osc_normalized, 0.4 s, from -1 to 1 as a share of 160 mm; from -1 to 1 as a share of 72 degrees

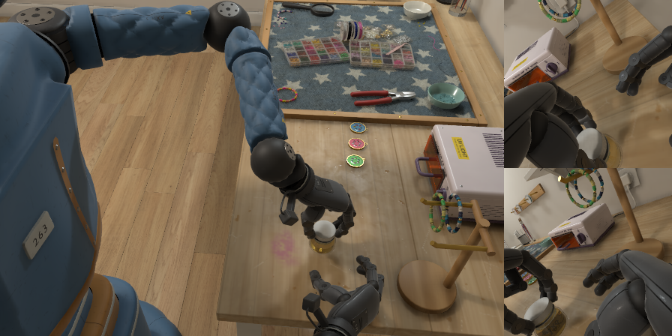R 626 28 44, -28 86 -42, 95 31 0, 72, tips 17 3 123, 28 91 125, 6 91 125, -13 40 67. L 602 111 53, 0 0 -100, -96 -30 0, 35, tips 17 -19 123, 26 -70 125, 6 -72 124, -14 -43 57. Camera 511 -411 742, -7 70 -71, 100 9 -1

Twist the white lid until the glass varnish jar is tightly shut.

[-0.001, 0.004, -0.002, 0.000, 0.000, 0.000, -0.49, 0.000, 0.000, 0.000, 0.000, 0.000, 0.000, 0.000, 0.000, 0.000, 0.000, 0.000, 0.000, -0.011, -0.001, -0.003, -0.002, 0.001, -0.460, 0.58, 0.001, -0.038, -0.013, -0.001, 0.022, -0.008, 0.000, 0.017, -0.005, 0.000, 0.000, 0.000]
